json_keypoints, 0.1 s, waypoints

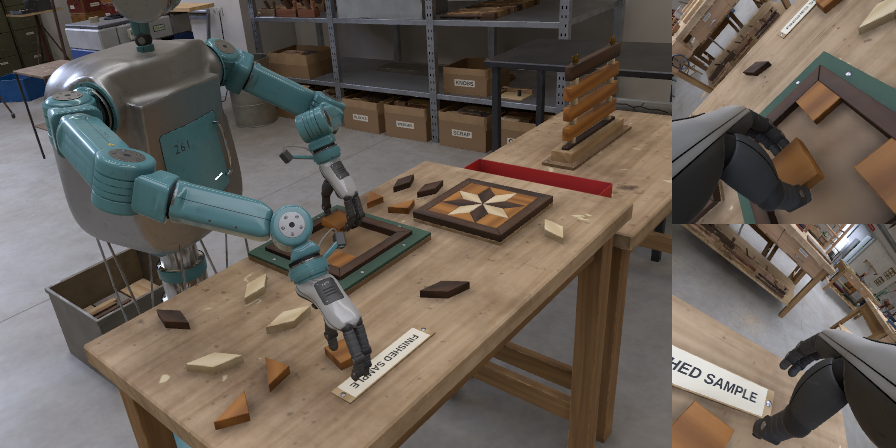R 664 -361 65, 0 0 -100, 84 -55 0, 69, tips 15 5 124, 21 89 126, 4 89 125. L 439 78 73, -22 7 -97, -93 30 23, 51, tips 15 -14 125, 21 -80 125, 5 -80 125. Base. Camera 1066 -1058 687, -44 79 -43, 89 44 -12
{"right": {"points": [663.9, -360.2, 184.5, 627.0, -336.0, 64.4, 701.4, -385.0, 64.7], "thumb": [14.8, 4.6, 124.4], "index": [20.9, 88.6, 125.6], "middle": [4.0, 88.8, 125.4]}, "left": {"points": [464.7, 69.7, 190.1, 405.7, 88.7, 81.3, 471.6, 67.6, 65.1], "thumb": [15.2, -13.8, 124.5], "index": [21.0, -79.5, 125.1], "middle": [4.9, -80.1, 125.5]}, "base": [0.0, 0.0, 0.000]}

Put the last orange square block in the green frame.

{"right": {"points": [663.7, -360.0, 185.1, 626.6, -335.8, 65.0, 701.4, -384.9, 65.3], "thumb": [14.9, 4.4, 124.5], "index": [20.8, 88.7, 125.6], "middle": [4.0, 89.3, 125.4]}, "left": {"points": [464.4, 70.1, 190.7, 412.2, 86.5, 80.1, 465.3, 69.4, 67.3], "thumb": [17.2, -24.8, 123.5], "index": [20.7, -72.4, 124.4], "middle": [4.0, -76.0, 124.3]}, "base": [-24.1, 41.4, 0.000]}
